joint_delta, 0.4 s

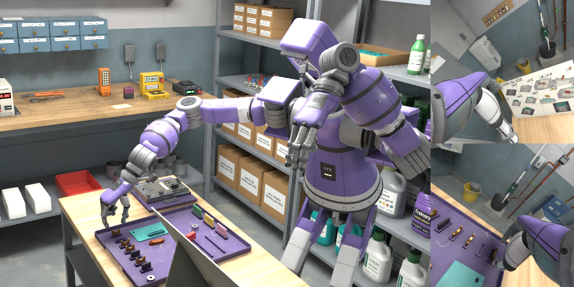R joints 91 75 -81 85 57 -44 47, 547 -492 57, 1 -1 -100, 93 -37 1, 24, tips 15 20 125, 15 74 126, 6 44 74, -10 40 66. L joints 125 25 -47 85 58 -114 43, 569 123 454, 0 0 -100, -100 0 0, 96, tips 15 12 123, 21 -106 124, 4 -106 125, -13 -107 122. Torso joints 417. Base. Camera 1483 504 834, -78 -52 -35, -57 82 4

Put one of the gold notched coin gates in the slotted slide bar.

R485491497485498520504499t500500500i500500500m500500500r500500500 B500500500
